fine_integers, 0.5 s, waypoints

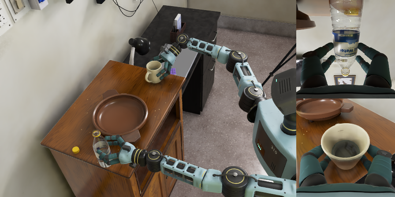R 395 -670 997, 83 30 -47, 34 -94 0, 71, tips 19 -43 131, 19 44 131, -19 43 131, -19 -43 131. L 731 -218 1060, 81 -59 -3, 59 81 0, 53, tips 19 34 131, 19 -35 131, -19 -35 131, -19 35 131. Camera 650 611 2122, -11 -70 -71, -96 25 -10
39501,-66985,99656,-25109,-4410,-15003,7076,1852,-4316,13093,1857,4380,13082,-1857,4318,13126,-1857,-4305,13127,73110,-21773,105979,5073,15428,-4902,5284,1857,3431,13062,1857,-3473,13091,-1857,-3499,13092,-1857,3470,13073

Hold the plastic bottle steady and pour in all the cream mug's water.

42701,-64626,106375,-25427,-3882,-15237,5379,1853,-1959,12741,1857,728,12380,-1857,789,12426,-1857,-834,12427,73091,-21757,105991,5073,15425,-4906,3801,1857,3214,13038,1857,-3130,13075,-1857,-3131,13073,-1857,3143,13040
